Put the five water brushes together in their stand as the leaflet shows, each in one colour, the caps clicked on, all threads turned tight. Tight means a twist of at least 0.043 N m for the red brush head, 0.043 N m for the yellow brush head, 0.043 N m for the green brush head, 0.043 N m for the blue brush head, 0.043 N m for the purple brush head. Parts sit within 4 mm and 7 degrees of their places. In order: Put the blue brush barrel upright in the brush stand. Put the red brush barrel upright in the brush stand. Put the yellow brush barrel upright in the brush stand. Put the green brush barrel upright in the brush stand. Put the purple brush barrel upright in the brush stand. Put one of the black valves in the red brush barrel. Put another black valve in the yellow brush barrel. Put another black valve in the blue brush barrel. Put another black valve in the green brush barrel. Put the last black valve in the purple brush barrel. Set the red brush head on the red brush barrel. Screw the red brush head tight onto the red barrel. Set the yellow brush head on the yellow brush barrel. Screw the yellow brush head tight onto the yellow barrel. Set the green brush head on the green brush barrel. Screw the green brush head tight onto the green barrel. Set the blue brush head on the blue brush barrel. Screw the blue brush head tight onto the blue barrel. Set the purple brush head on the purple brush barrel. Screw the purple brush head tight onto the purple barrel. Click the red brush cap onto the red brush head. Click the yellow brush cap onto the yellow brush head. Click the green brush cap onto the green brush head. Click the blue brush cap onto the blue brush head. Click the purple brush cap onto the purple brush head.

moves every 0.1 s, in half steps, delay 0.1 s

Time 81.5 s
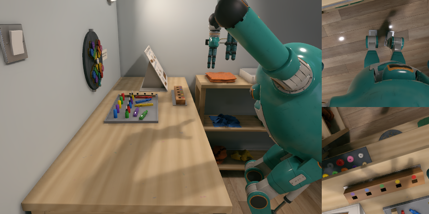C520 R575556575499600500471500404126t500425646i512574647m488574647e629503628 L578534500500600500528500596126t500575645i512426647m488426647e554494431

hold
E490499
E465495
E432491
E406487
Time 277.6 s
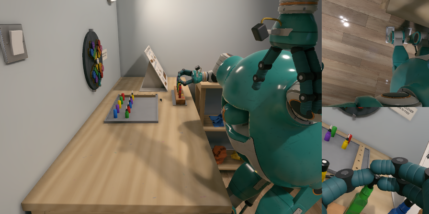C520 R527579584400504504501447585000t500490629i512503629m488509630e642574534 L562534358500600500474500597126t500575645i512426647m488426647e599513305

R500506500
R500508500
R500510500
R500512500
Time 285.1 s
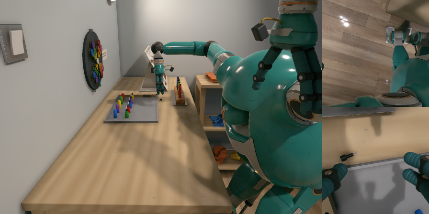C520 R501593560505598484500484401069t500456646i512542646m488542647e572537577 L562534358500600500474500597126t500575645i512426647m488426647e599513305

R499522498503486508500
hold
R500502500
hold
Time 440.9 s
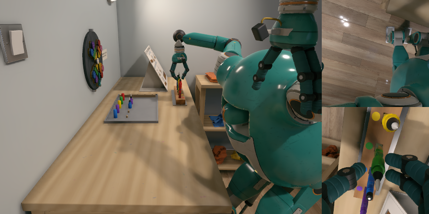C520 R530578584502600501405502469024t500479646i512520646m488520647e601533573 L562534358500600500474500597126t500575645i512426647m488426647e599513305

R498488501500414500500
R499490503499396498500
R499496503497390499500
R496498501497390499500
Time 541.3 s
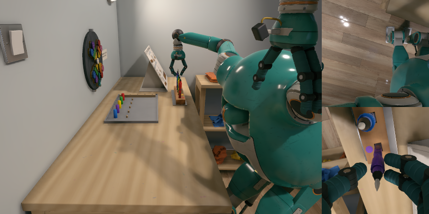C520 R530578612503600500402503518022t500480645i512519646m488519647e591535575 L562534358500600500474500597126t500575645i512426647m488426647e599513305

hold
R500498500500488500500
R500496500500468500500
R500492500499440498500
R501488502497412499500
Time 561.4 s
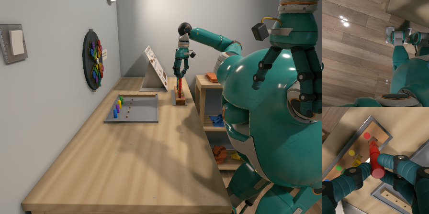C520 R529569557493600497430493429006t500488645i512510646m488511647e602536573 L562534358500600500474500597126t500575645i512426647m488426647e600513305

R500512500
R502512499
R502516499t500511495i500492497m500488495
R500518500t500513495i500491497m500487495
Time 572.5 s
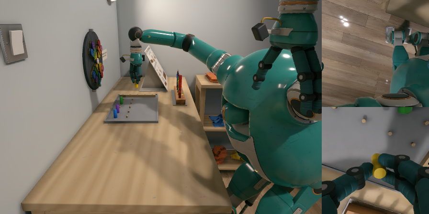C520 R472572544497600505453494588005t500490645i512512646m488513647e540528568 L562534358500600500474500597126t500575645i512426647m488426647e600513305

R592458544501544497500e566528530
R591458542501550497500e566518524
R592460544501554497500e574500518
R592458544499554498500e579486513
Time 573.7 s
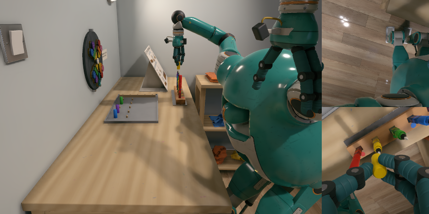C520 R527555569502600504548495588005t500490645i512511646m488513647e592527574 L562534358500600500475500597126t500575645i512426647m488426647e600513305

R503520501500506500500
R500508500
hold
Rt500514494
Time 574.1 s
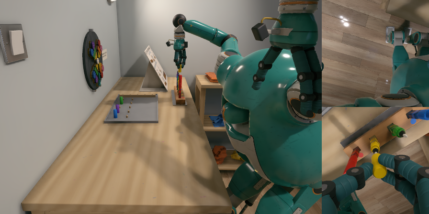C520 R528558570502600504551495586005t500490645i512511646m488513647e595528573 L562534358500600500474500597126t500575645i512426647m488426647e600513305

hold
R499504498501500497500
R499508498505500496500
R499510498505500496500
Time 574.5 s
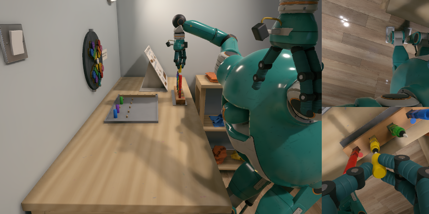C520 R528559570504600505551494586005t500490645i512511646m488513646e595528573 L562534358500600500474500597126t500575645i512426647m488426647e600513305

R499510498
R499510498
R500512500
R502512499
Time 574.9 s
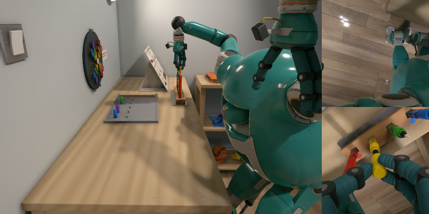C520 R528561569505600507551492586005t500490645i512511646m488513646e595528574 L562534358500600500474500597126t500575645i512426647m488426647e600513305

R502512499
R500510500
R500512500
R500512500
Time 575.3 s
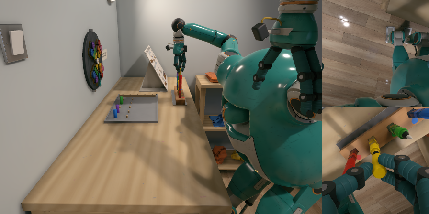C520 R528564569505600507551492586005t500490645i512511646m488513646e595529574 L562534358500600500474500597126t500575645i512426647m488426647e600513305

R500512500
R500510500
R500510500
R501512502
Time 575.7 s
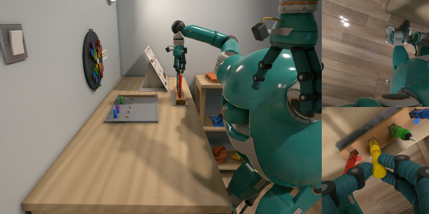C520 R528566569505600507551492586005t500490645i512511646m488513646e596530574 L562534358500600500474500597126t500575645i512426647m488426647e600513305

R501512502
R500512500
R500512500
R500510500
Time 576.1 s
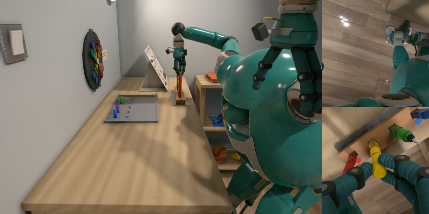C520 R528569569505600507551492586005t500490645i512511646m488513646e597531574 L562534358500600500474500597126t500575645i512426647m488426647e600513305

R500510500
R500512500
R500514500
R500518500
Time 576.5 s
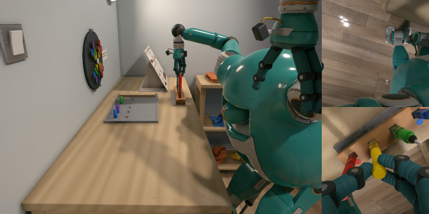C520 R528570569505600507551492586005t500490645i512511646m488513646e597531574 L562534358500600500475500597126t500575645i512426647m488426647e600513305

R499500503
R499498503i500492497
hold
hold
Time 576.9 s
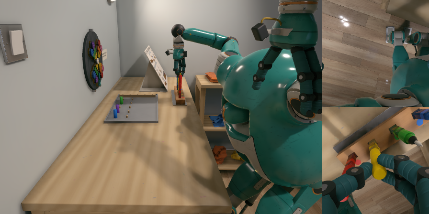C520 R528570570505600507551492586005t500489645i512511645m488513646e597531574 L562534358500600500474500597126t500575645i512426647m488426647e600513305

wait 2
R500502500
Rt500507497i500496499m500494498
Rt500499500i500501500m500500501
Rt500498500i500502500m500501500
Rt500498500i500503500m500502500
Rt500497500i500504500m500504499
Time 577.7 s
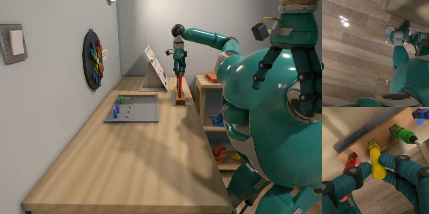C520 R528570569505600507551492586009t500487646i512512645m488514647e597531574 L562534358500600500475500597126t500575645i512426647m488426647e600513305

Rt500492500i500507501m500507500
Ri500507501
Ri500503501m500502501
Ri500501500
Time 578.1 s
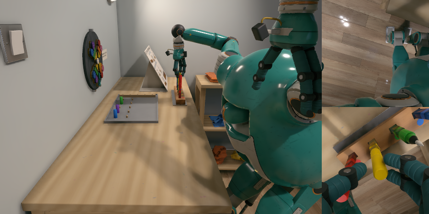C520 R528571570505600507551492586023t500480646i512519646m488521646e597531574 L562534358500600500474500597126t500575645i512426647m488426647e600513305

Rm500499500
R500492500
R500482500
R495468498500496500500
R488458496500492500500
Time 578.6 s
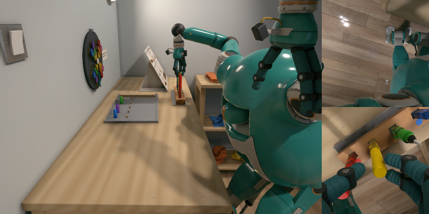C520 R528569570505600507551492586024t500479646i512519646m488520647e597531574 L562534358500600500474500597126t500575645i512426647m488426647e600513305

R467464490500488500500
R437480484500480500500
R416502479498474501500
R407518476498468501500
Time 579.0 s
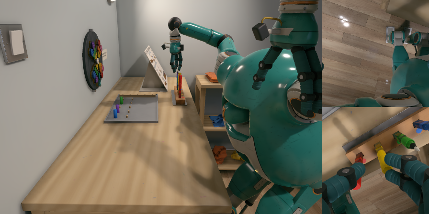C520 R521562568504600507542492590024t500479646i512519646m488520647e588528575 L562534358500600500474500597126t500575645i512426647m488426647e600513305

R404526474498466501500
R407528476500464500500e413508499
R411528476500464500500e421504494
R415526477499464503500e428498489
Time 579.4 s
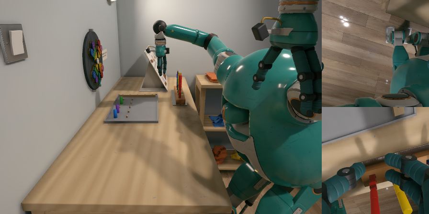C520 R500566562503600507518493598024t500479646i512519646m488520647e569528576 L562534358500600500475500597126t500575645i512426647m488426647e600513305

R418528478499464503500e427502485
R416526479499464503500
R414526477498462501500
R413526476500462500500
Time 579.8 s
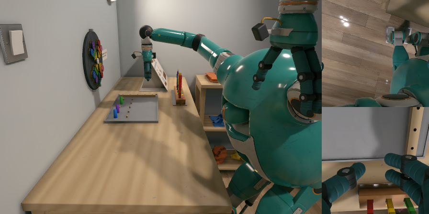C520 R482572558500600506491494599024t500479646i512519646m488520647e553528573 L562534358500600500474500597126t500575645i512426647m488426647e600513305

R410526474501464502500
R407526476499466503500
R408530475498468501500
R413536476498470501500
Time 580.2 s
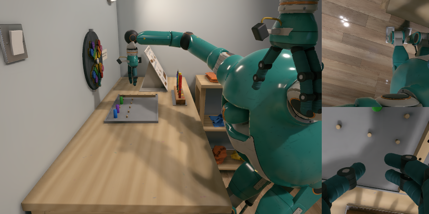C520 R462578552499600505465495593024t500479646i512519646m488520647e536525564 L562534358500600500474500597126t500575645i512426647m488426647e600513305

R435542483498478501500
R461548491501486502500e466498470
R483546495501492502500e484496484
R495534498
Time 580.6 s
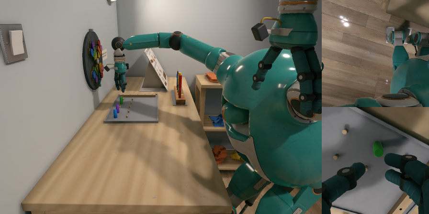C520 R448587549498600505449495586024t500479646i512519646m488520647e523524555 L562534358500600500475500597126t500575645i512426647m488426647e600513305

R500522500
R501510502
hold
hold
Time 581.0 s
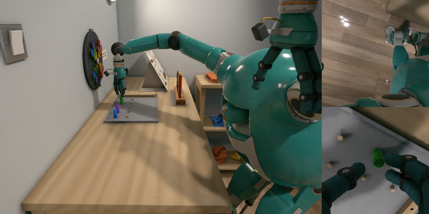C520 R447592548498600504448495585024t500479646i512519646m488520647e522524554 L562534358500600500475500597126t500575645i512426647m488426647e600513305

Ri500501501m500501500
R500502500t500497500i500504501m500503500
R499506503i500503500
R499508503
R501510502
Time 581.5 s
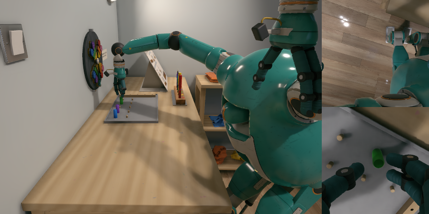C520 R447592549497600504448495585028t500477646i512522647m488522647e522524554 L562534358500600500474500597126t500575645i512426647m488426647e600513305

R500512500i500501500
R500512500
R500510500
R500510500
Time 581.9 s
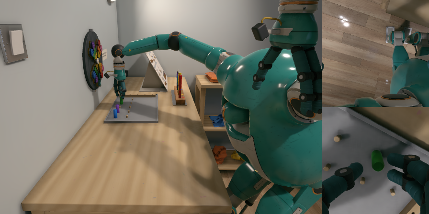C520 R447595549498600504448495585030t500476646i512522647m488523647e521524554 L562534358500600500474500597126t500575645i512426647m488426647e600513305

R500512500
R500512500
R500512500
R500512500
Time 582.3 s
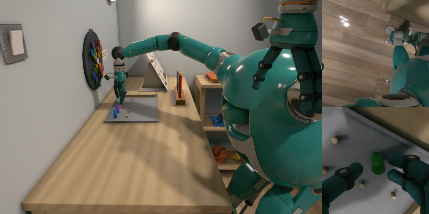C520 R447597549498600504448495585030t500476646i512523647m488523647e521525553 L562534358500600500474500597126t500575645i512426647m488426647e600513305

R500510500
hold
hold
hold
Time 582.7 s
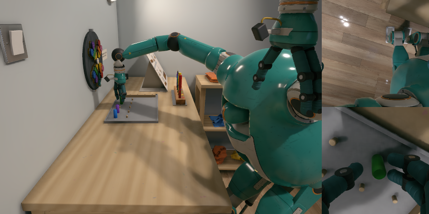C520 R447599549498600504448495585030t500476646i512523647m488523647e521525553 L562534358500600500474500597126t500575645i512426647m488426647e600513305

Rt500506500i500495500m500495500
hold
Rt500506500i500495500m500495500
Rt500506500i500495500m500495500
Rt500506500i500495500m500495500
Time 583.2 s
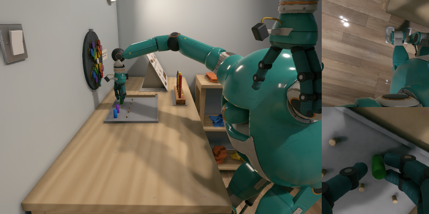C520 R447599549498600504448495585018t500482646i512518647m488518647e521525553 L562534358500600500474500597126t500575645i512426647m488426647e600513305

Rt500506500i500495500m500495500
Rt500506500i500495500m500495500
Rt500501500i500495500m500499500
Rt500504498i500498499m500497499
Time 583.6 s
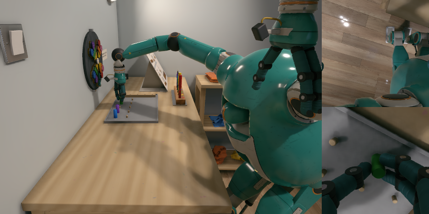C520 R447599549498600504448495585009t500488647i512513647m488514647e521525553 L562534358500600500475500597126t500575645i512426647m488426647e600513305

Rt500510495i500494497m500492496
Rt500516493i500491496m500488495
Rt500512495i500492497m500490496
R500494500
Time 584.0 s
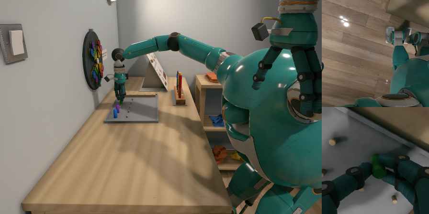C520 R447599549498600504448495585006t500489645i512511646m488513647e521525553 L562534358500600500474500597126t500575645i512426647m488426647e600513305

R500482500t500511495i500492497m500490496
R503468501t500512495m500489496
R508452504
R524444508
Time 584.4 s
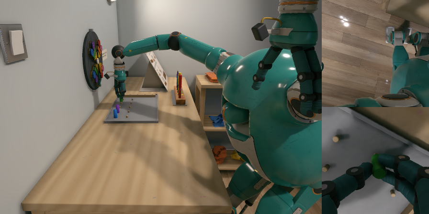C520 R447594549497600504448495585006t500489645i512511646m488513647e522524554 L562534358500600500474500597126t500575645i512426647m488426647e600513305

R550440521t500513494i500491496
R572444530m500488495
R585448536t500514493i500490496m500487495
R592450538499504498500t500515493i500490496m500486495
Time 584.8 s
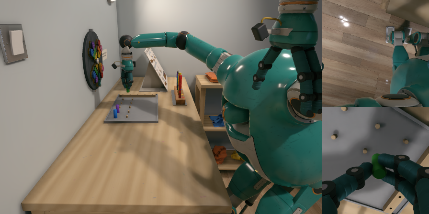C520 R459582554497600504448495585006t500489645i512511646m488513647e532524562 L562534358500600500475500597126t500575645i512426647m488426647e600513305

R596452536499514498500
R592454533499524498500m500486494
R587458529501532497500
R581462526501538497500e558518520
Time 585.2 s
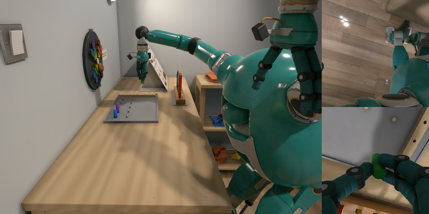C520 R479571561497600504459495591005t500490645i512511646m488513647e549532573 L562534358500600500474500597126t500575645i512426647m488426647e600513305

R574464525499540498500e558498514
R570464524499540498500e556488510
R566466524501538497500e555482506
R562468527502538499500e556478503
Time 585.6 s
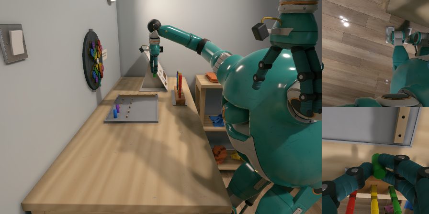C520 R495564567499600505487495599005t500490645i512511646m488513647e562534576 L562534358500600500475500597126t500575645i512426647m488426647e600513305

R562468527500540500500e554484502
R562468531500540500500e551488501
R563470533499538498500e556482497
R566472536499538498500e561476493
